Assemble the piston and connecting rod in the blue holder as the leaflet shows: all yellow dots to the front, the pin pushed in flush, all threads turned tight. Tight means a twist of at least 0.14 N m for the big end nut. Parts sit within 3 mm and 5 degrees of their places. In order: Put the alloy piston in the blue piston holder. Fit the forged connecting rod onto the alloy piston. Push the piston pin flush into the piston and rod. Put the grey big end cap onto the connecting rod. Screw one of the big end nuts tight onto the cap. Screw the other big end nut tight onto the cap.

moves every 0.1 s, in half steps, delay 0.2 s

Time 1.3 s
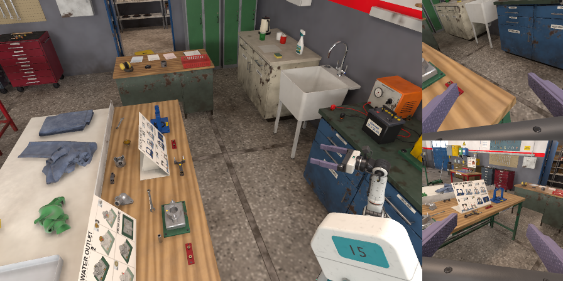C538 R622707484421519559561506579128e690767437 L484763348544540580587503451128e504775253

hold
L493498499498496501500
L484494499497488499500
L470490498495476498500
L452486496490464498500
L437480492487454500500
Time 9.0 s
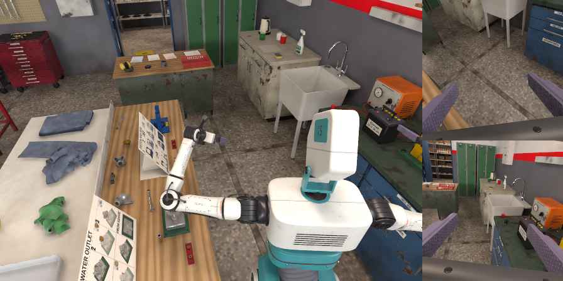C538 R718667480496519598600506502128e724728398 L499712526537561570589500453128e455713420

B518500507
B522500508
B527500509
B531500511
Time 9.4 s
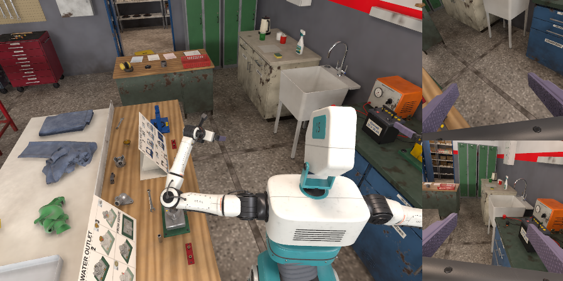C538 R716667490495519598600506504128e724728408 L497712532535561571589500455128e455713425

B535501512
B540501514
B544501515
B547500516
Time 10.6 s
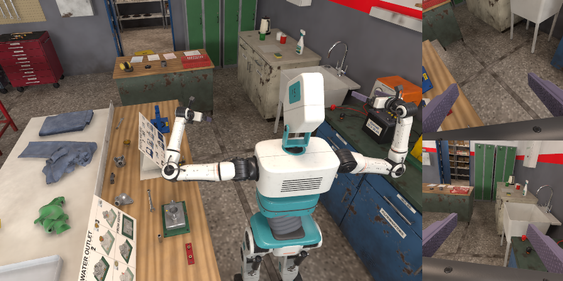C538 R698667569480519596598506519128e717728493 L474712577524561575595500469128e448713468

B571502525
B572501525
B573501525
B574502526
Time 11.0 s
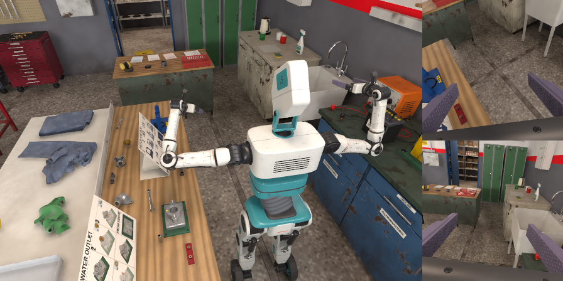C538 R684667607473519594596506526128e709728534 L460712599519561577597500476128e443713488

B575502526
B575502526
B574502526
B574502526
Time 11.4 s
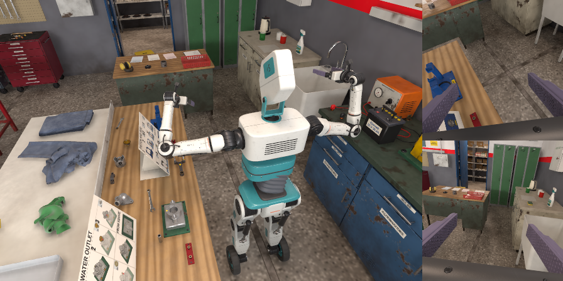C538 R666667647466519592594506534128e697728576 L444713621513561578599500484128e435713509

B573502526
B572502525
B571501525
B570501524
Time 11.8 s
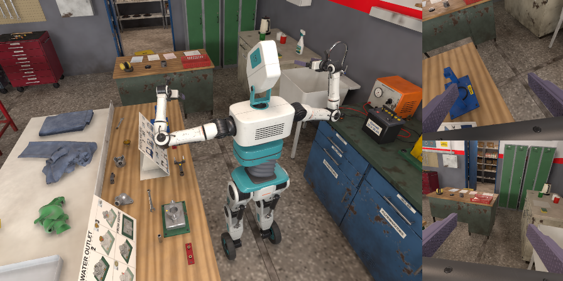C538 R645667684458519589591506541128e682728616 L426713641506561579600500492128e426713528

B567501523
B565502523
B563502522
B560501521
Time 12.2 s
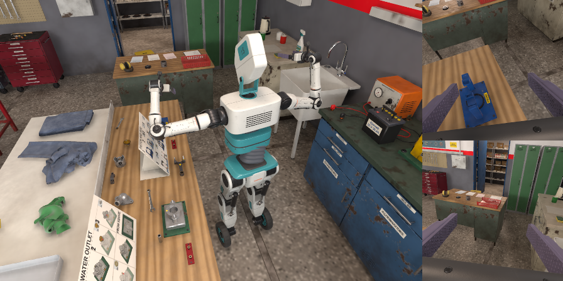C538 R621667722451519585587506549128e665728652 L406713661500561579600500500128e417713546

B557501520
B554501519
R501498497 L500500500 B551501518
B547500516
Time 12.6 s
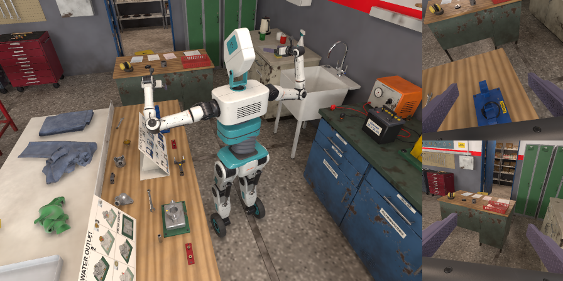C538 R603667746447519582584506553128e649728681 L392712673496561579600500505128e408713560

B543500515
L502498499 B539500514
B535501512
B531501511
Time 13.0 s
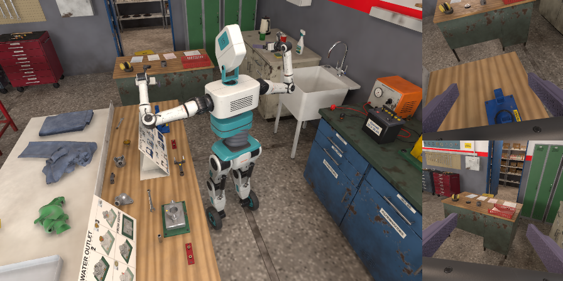C538 R586667766443519580582506557128e636728703 L378713683492561578599500510128e400713571

B527500509
B523500508
B518500506
B513500505
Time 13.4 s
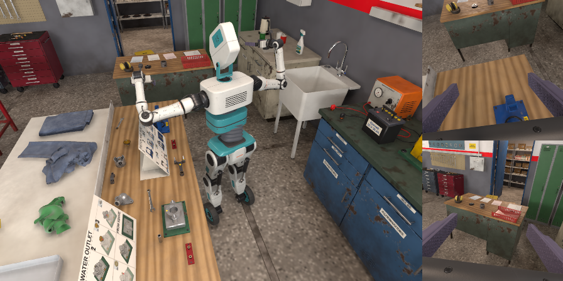C538 R573667780440519578580506560128e626728716 L369712690489561578599500514128e395713578

B508500503
hold
R502500499
hold
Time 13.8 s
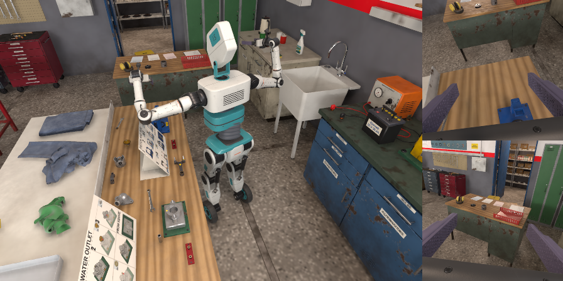C538 R569667784439519577579506561128e623728721 L366713692488561578599500515128e393713580

hold
hold
L475508491490498503470
L446514479478496505500
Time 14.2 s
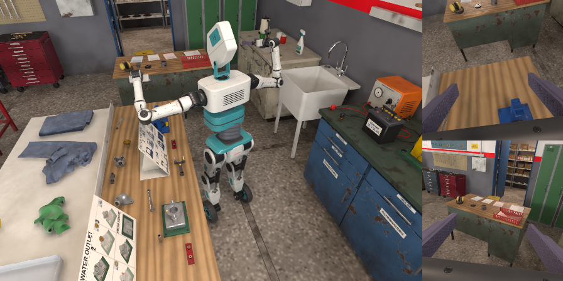C538 R570667783439519577579506561128e623728721 L366712692488561578599500515128e393713580

L423516461467494506500
L411516443456492507500
L415512420451490505500
L427510405450490504500
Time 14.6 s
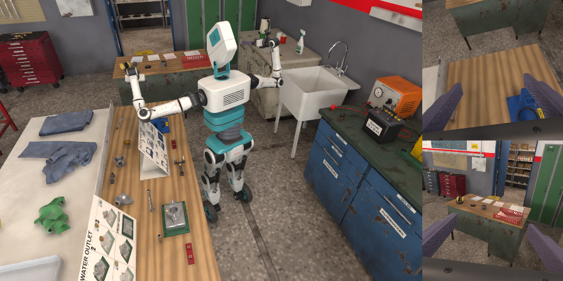C538 R570667783439519577579506561128e623728721 L353715685484574565598507517098e389713592

L442516395451490501500e492456520
L453524389453490497500e496458497
Re498500501 L462532384457488495500e503466485
L470540387461490494500e505478479
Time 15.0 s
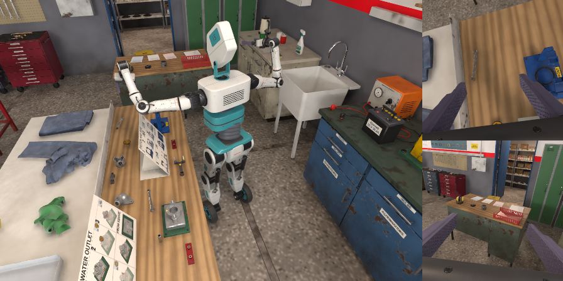C538 R570667784439519577579506561128e623728721 L337719662480594529597515520098e388704598

L477550392464492492500e506492477
L484556396467492493500e506498472
L488562400470490491500e508502469
L493564404472490490500e507504471
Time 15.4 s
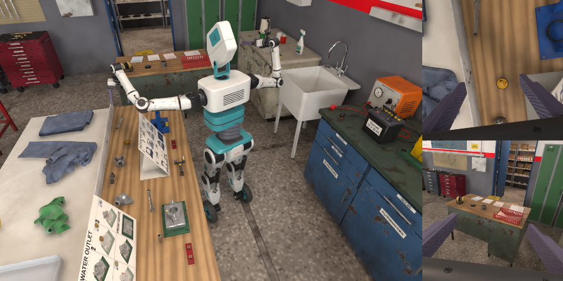C538 R570667783439519577579506561128e623728721 L332728641484599504596515522098e389702592

L495568408474492489500
L497574413478494489500
L499576417480492488500
L499576417480492488500
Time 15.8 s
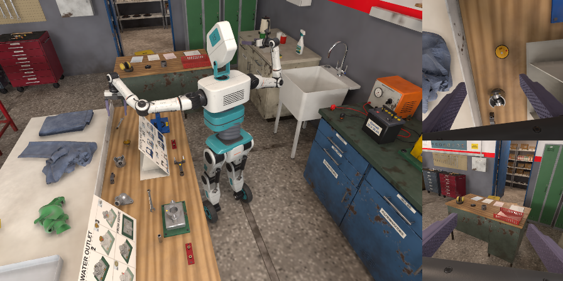C538 R570667783439519577579506561128e623728721 L331743620492598483596512525098e391703585

L501580420483492489500
L503582424484492490500
L503582428485492490500
L504584430487494489500
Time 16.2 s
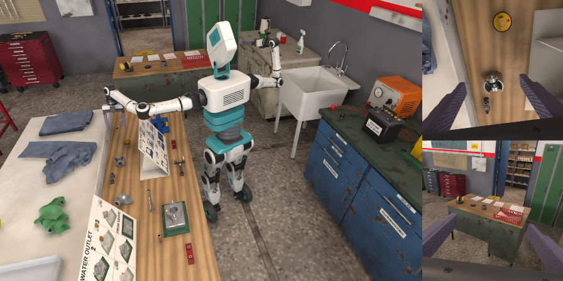C538 R570667783439519577579506561128e623728721 L331760602502595470595507530098e392706582

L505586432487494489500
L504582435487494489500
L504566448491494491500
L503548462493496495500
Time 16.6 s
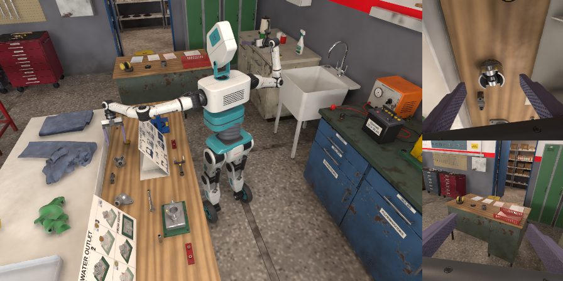C538 R570667783439519577579506561128e623728721 L332779586513591460594502534098e391711584

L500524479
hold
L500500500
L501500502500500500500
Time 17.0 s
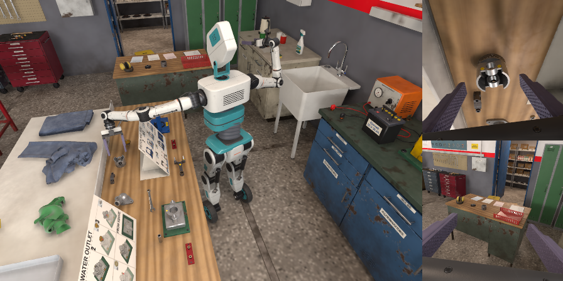C538 R570667783439519577579506561128e623728721 L332788579517588456593500536098e391713586

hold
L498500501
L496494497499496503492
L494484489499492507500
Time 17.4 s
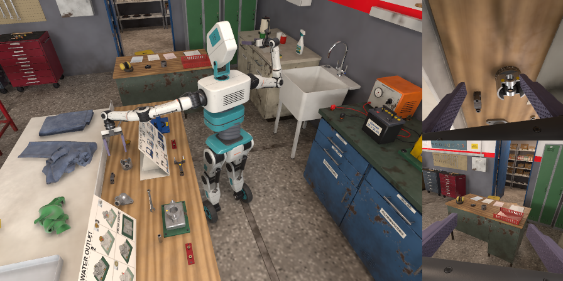C538 R570667783439519577579506561128e623728721 L332788579517588456593500536098e391713586

L488468477501484511500
L480448463500472518500
L475432452501462524500
L475424448501458529500
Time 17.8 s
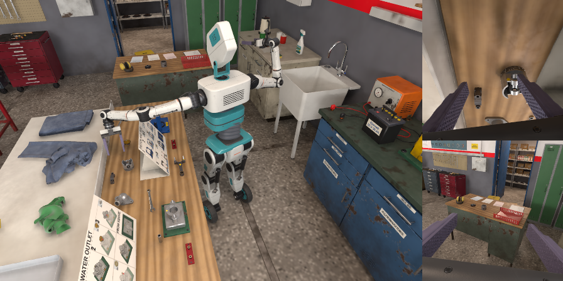C538 R570667783439519577579506561128e623728721 L330782576515590458589506545090e392711583

L479422448503450532500
L486422448505442536500
L495432453508436537500
L508452464512434536500
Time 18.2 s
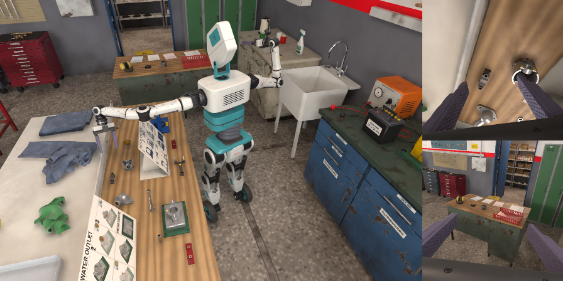C538 R570667783439519577579506561128e623728721 L325766565509593465564522573090e395705575

L524482481518432534500
L541516497522434525500e562476420
L554548512524440517500e562484429
L558570524523448510500e557492441
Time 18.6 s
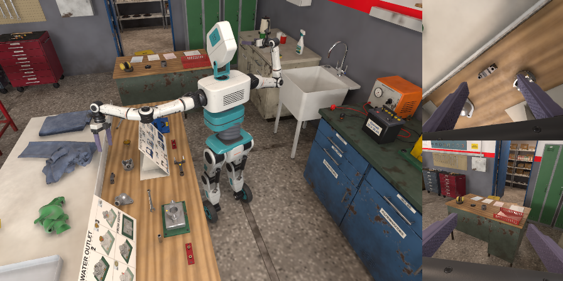C538 R570667783439519577579506561128e623728721 L329758558498597477514523596090e405699559

L558582528522456502500e547498457
L554586530520464499500e534502471
L548578527516470496500e526504480
L536560522513478495500e514508488
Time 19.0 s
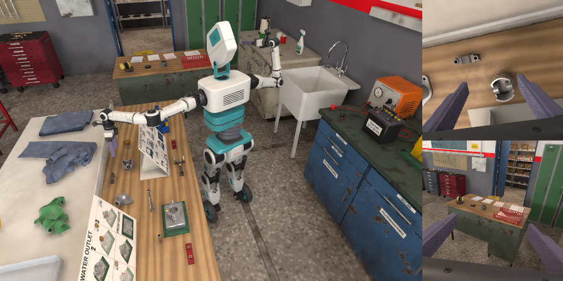C538 R570667783439519577579506561128e623728721 L341773563498600492476507597090e415698549

L524540515510486497500
L510518506
hold
hold
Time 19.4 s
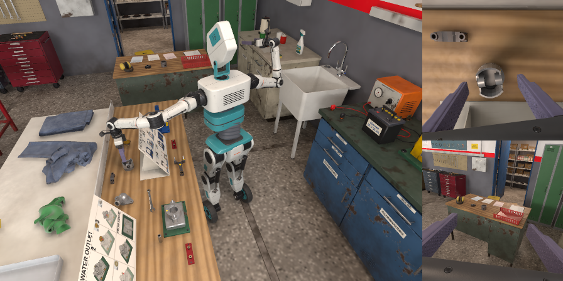C538 R570667783439519577579506561128e623728721 L348785567500600500462500592090e418699547

hold
L489480501500504500500
L478456500500506500500
L467436502500508500500
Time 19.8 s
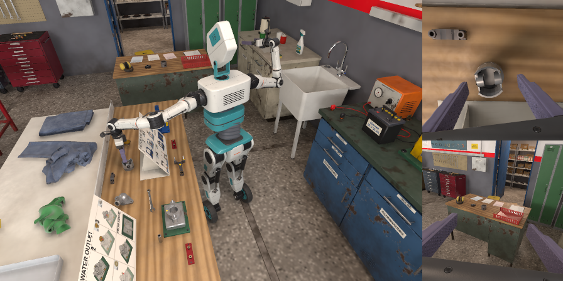C538 R570667783439519577579506561128e623728721 L347783567500600500463500593090e417699547

L461422503500512500500
L458416502498512501500
L460414501498510501500
L467412502500508500500e463508533
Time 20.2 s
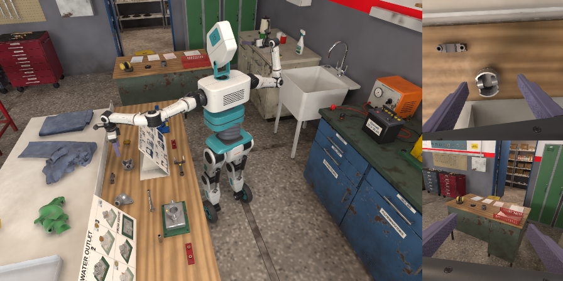C538 R570667783439519577579506561128e623728721 L339767568500600500471500596090e412698552

L482418500
L523456497498494501500
L563498494498484501500
L570518495500482500500
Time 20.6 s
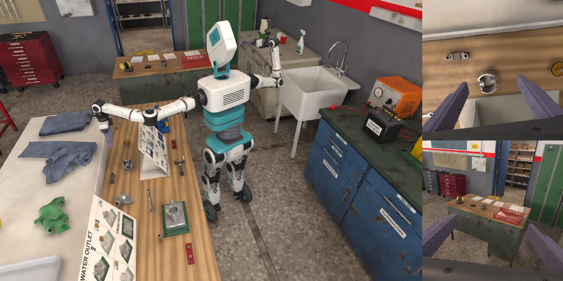C538 R570667784439519577579506561128e623728721 L336752568500600500472500596090e409699554

L552520500501486497500
L528514501501492497500
hold
hold
